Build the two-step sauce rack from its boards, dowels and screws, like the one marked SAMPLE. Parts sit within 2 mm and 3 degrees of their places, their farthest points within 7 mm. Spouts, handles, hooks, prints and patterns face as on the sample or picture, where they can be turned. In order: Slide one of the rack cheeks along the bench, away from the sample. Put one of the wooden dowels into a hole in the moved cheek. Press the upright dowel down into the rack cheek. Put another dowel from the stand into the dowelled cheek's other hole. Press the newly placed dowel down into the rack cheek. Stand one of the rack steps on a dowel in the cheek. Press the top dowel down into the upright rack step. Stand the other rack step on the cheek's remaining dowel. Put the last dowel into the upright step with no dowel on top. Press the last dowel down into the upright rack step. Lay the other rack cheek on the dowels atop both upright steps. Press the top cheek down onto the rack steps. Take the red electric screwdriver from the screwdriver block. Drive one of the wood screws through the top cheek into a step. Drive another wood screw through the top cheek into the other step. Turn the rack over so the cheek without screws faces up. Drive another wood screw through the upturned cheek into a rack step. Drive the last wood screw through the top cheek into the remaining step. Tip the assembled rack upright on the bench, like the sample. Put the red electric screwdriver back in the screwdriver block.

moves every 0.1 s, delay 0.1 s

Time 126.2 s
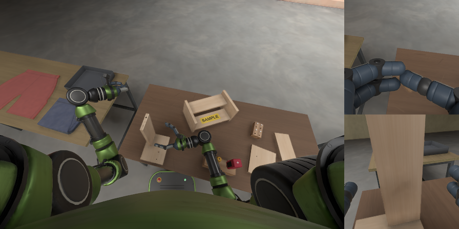C560 R494668314412509547547497588118t500432646i512567647m488567647e562651216 L434631372517552584598500480000t500506629i512495629m488492631e438653266 E500560

R533473498499513502500
R522479499499509502500
R512488499
R506493499500503501500
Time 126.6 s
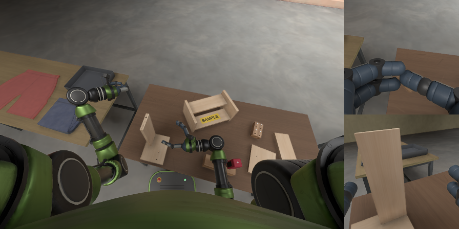C560 R504660313419509558559499581118t500432646i512567647m488567647e558648209 L434631372517552584598500480000t500506629i512495629m488492631e438653266 E500560

hold
hold
hold
hold
